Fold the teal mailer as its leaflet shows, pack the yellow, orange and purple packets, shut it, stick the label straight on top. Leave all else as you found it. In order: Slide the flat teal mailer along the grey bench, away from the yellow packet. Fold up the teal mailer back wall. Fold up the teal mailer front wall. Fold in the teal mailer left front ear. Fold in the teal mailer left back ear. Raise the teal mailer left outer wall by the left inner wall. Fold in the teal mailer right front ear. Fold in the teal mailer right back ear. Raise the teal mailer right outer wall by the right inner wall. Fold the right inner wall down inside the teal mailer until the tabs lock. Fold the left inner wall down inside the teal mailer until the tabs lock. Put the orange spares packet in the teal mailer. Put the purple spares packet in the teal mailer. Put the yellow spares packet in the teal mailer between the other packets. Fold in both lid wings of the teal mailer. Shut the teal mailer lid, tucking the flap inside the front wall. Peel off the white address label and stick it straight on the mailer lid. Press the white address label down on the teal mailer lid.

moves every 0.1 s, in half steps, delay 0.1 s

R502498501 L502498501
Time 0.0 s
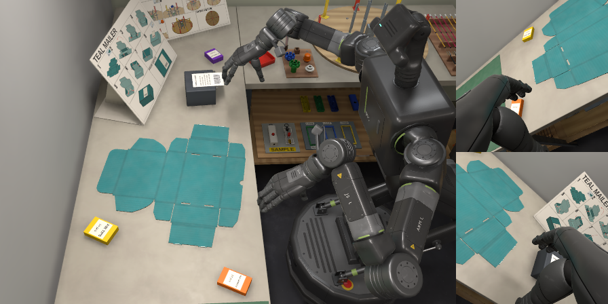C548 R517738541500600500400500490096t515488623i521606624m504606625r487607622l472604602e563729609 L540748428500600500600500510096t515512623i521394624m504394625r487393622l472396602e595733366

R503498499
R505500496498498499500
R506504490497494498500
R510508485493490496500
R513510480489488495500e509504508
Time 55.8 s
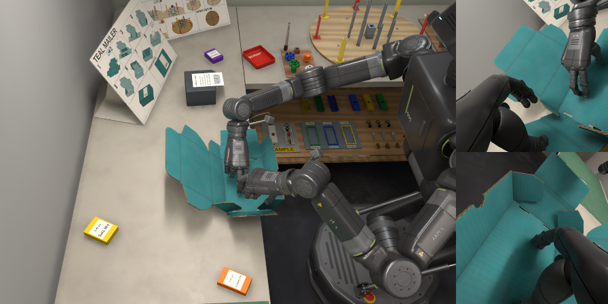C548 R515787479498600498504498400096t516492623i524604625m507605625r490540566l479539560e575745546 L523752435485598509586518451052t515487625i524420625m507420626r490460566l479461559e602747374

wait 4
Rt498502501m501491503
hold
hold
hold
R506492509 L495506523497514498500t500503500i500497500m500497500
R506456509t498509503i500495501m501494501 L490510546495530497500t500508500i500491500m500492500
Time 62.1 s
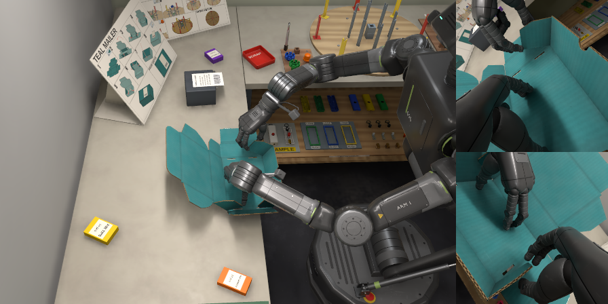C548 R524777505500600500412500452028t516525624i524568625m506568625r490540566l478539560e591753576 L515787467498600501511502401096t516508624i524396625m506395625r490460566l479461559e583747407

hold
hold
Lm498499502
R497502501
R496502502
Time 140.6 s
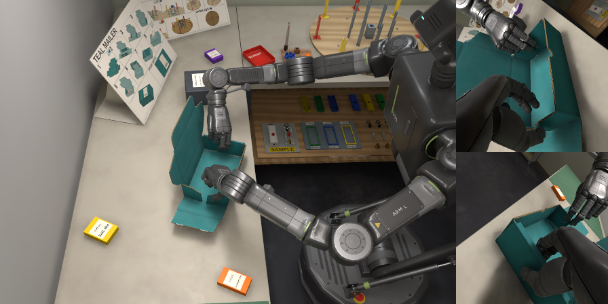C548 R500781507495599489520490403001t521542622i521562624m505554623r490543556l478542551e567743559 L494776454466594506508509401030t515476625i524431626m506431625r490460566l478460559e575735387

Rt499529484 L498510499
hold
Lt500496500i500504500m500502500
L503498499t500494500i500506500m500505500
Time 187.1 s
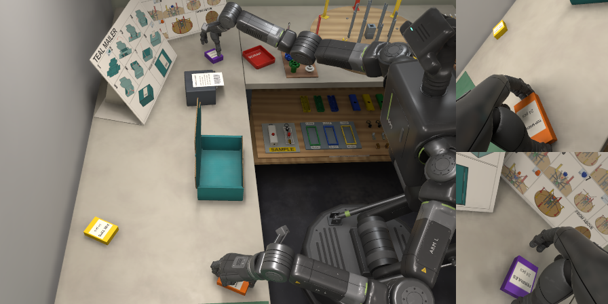C548 R489775637501600500442500582087t515496624i524597625m506598626r490540566l479539559e575739586 L509787391500600500591500459078t515499625i524405626m506405625r490460561l479460555e605747358

hold
Lr500499497l500499498
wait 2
Lr500499499l500499498
hold
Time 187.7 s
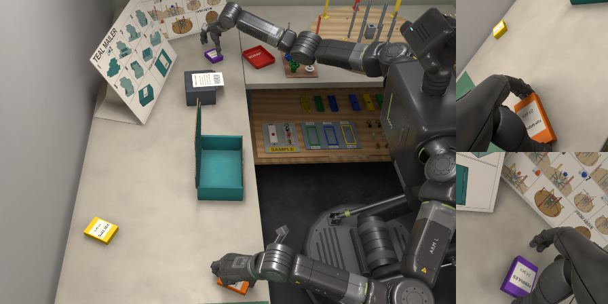C548 R489775637501600500442500582087t515496624i524597625m506598626r490540566l479539559e575739586 L509787391500600500591500459078t515499625i524405626m506406625r490458557l478458551e605747358

hold
L501498498t501488500r499499499
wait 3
L502490501
L502452504
L501414510499498502500
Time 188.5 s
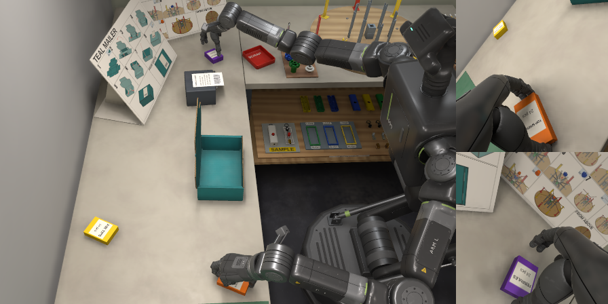C548 R489775637501600500442500582087t515496624i524597625m506598626r490540566l479539559e575739586 L509786391500600500591500459078t516499624i524405626m506406626r490458556l478458551e605746358

L498400532499494502500
L498416563500490500500
L495448589501490498500
L494476606500488500500
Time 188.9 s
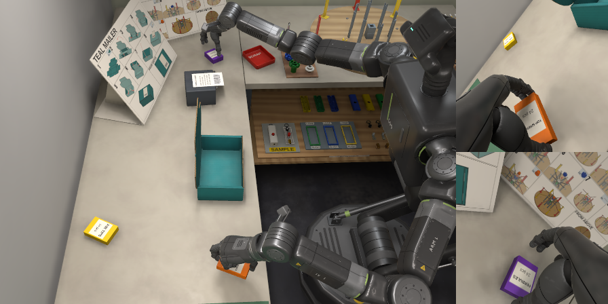C548 R489775637501600500442500582087t515496624i524597625m506598626r490540566l479539559e575739586 L509769399500600500593500463078t516499624i524405626m506406626r490458556l478458551e598743361

L492492612500488500500
L493492614502486501500
L492494612500486500500e443508556
L494494613500488500500
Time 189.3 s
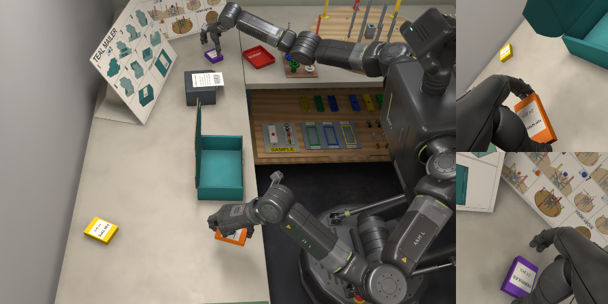C548 R489776637501600500442500582087t515496624i524597625m506598626r490540566l479539559e575739586 L507767422500600500596500472078t516499624i524405626m506406626r490458556l478458551e587745371

L492494612500488500500
L492494612500488500500
L494494610500486500500
L495496611502486501500
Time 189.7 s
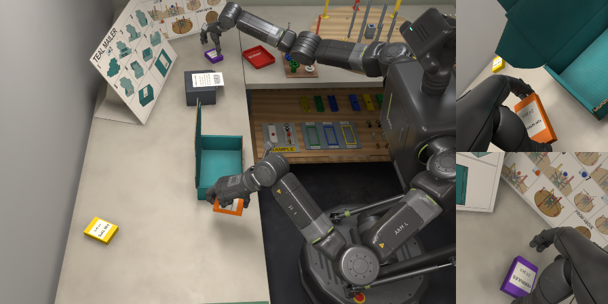C548 R489776637501600500442500582087t515496624i524597625m506598626r490540566l479539559e575739587 L505766444500600500598500480078t516499624i524405626m506406626r490458556l478458551e576746386

L494494613502488501500
L492494612500488500500
L492494612500488500500e461484598
L494494610499486502500
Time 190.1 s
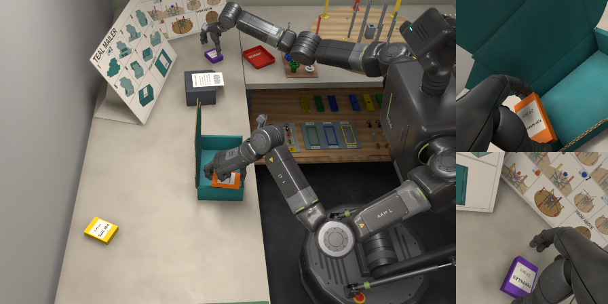C548 R489776637501600500442500582087t515496624i524597625m506598626r490540566l479539559e575740587 L503766467500600500599500490078t516499624i524405626m506406626r490458556l478458551e567745405

L494494610499488502500
L494494610500488500500
L494494610e485464602
L495494604e485448586
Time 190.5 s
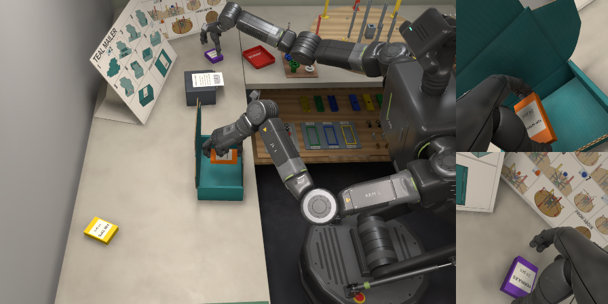C548 R489776637501600500442500582087t515496624i524597625m506598626r490540566l479539559e575740587 L501765490501600499600499498078t516499624i524405626m506406626r490458556l478458551e563741426

L497494564e491456551
L500496522
hold
L503498495502500501500
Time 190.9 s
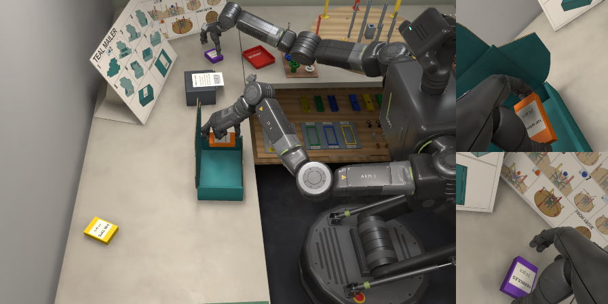C548 R489776637501600500442500582087t515496624i524597625m506598626r490540566l479539559e575740587 L500765502500600499600500499078t516499624i524405626m506406626r490458556l478458551e561735432

hold
hold
L502530501e499500497
L501566503e500502493
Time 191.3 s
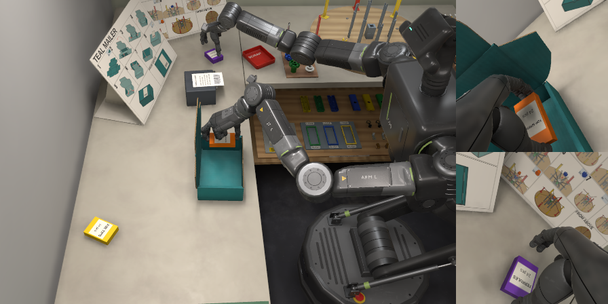C548 R489776637501600500442501582087t515496624i524597625m506598626r490540566l479539559e575740587 L500766502500600500600500499078t516499624i524405626m506406625r490458556l478458551e561735432

L500586500e500504493
L501582498e500502496
L504562498e501500498
L502538497t500492501i500504500m500505500r500499500e501500503
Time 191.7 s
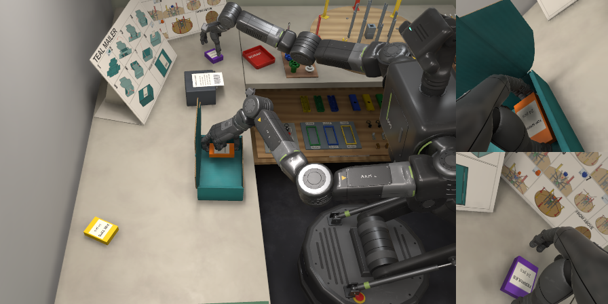C548 R489776637501600500442501582087t515496624i524597625m506598626r490540566l479539559e575740587 L500782502500600500600500498078t516499624i524405626m506406626r490458556l478458551e561736430

L501516498t500497500i500501500m500502500r500499500e500500504
Lt500501500i500499500m500499500r500501500
Lt500501500i500498500m500498500r500501500
Lt500501500i500498500m500498500
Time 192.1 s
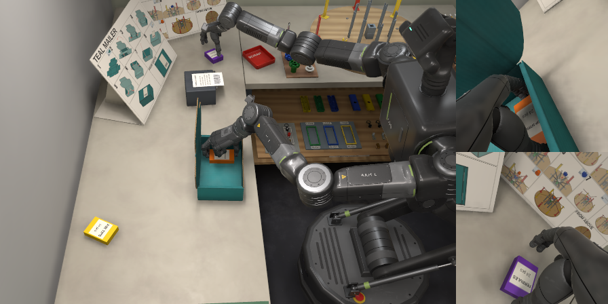C548 R489776637501600500442500582087t515496624i524597625m506598626r490540566l479539559e575740587 L500786502500600500600500499082t515501624i524404626m507404625r490458556l478458551e561736430

Lt500502500i500498500m500497500
Lt500506500i500496500m500496500r500500501l500501501
Lr500502503l501503503
Lt500503500i500499500r500501506l500501504
Ll500501503
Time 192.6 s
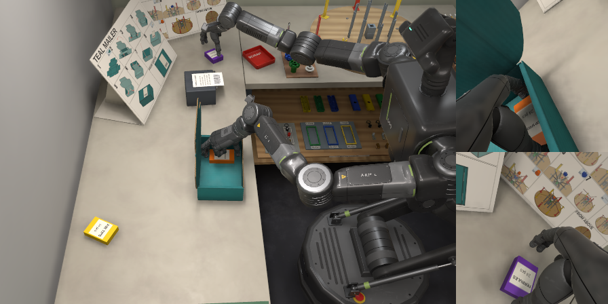C548 R489776637501600500442501582087t515496624i524597625m506598626r490540566l479539559e575740587 L500786502500600500600500499092t515507624i524400626m507400626r490460559l478461553e561736430

Lr500500503l501500506
Lr500500502
L503494499r500500502
L501482498r500500502e496482502
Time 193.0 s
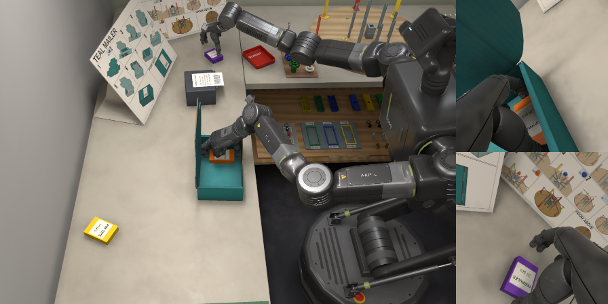C548 R489776637501600500442501582087t515496624i524597625m506598626r490540566l479539559e575740587 L500786502500600500600500499091t515507624i524400626m507400626r490460563l479461559e561736430

L501468498r500500502l500500501e493466500
L502462497r500500502e493464500
L504464498
L502476497
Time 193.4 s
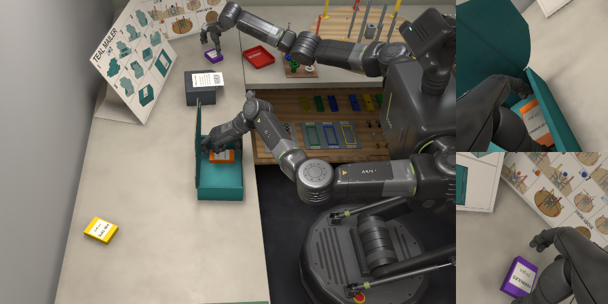C548 R489775637501600500442500582087t515496624i524597625m506598626r490540566l479539559e575740587 L500780502500600500600500499091t515507624i524400626m507400626r490460566l479461560e560730429

L501488498
hold
hold
hold
hold
